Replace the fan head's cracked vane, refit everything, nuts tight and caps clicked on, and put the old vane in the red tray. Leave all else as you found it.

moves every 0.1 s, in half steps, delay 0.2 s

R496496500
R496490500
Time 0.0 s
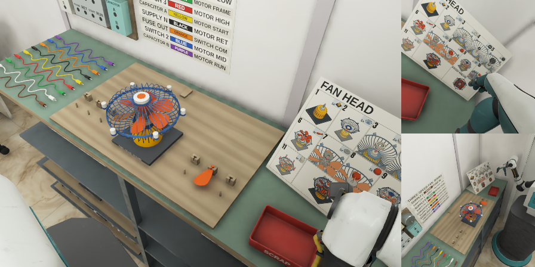C546 R579631308500600500573500569096t515488623i521606624m504606625r487607622l472604602e528647261

R496478502e500480494
R498460502e496462494
R496446500e496448494
R496444500e500448496
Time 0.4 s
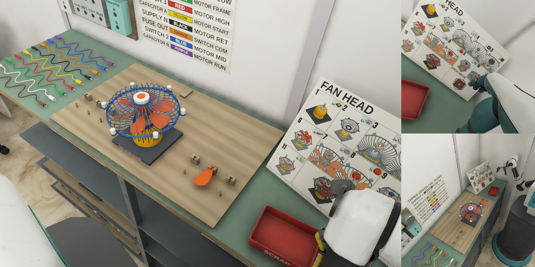C546 R579626308500600500573500569096t515488623i521606624m504606625r487607622l472604602e529643262

R496448502e502452498
R498452502e500456496
R498458500e498458494
R498460500e498460492
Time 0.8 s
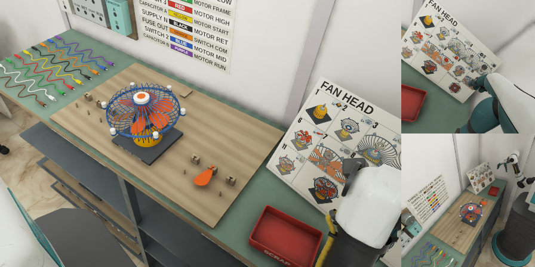C546 R579615308500600500573500569096t515488623i521606624m504606625r487607622l472604602e528632263

R496466500e496464490
R496476502e492472488
hold
hold
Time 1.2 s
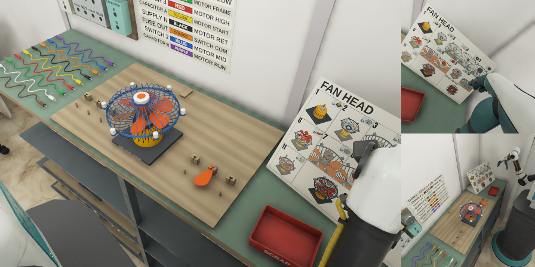C546 R579608308500600500573500569096t515488623i521606624m504606625r487607622l472604602e527624262

hold
R498494500
hold
B500501500
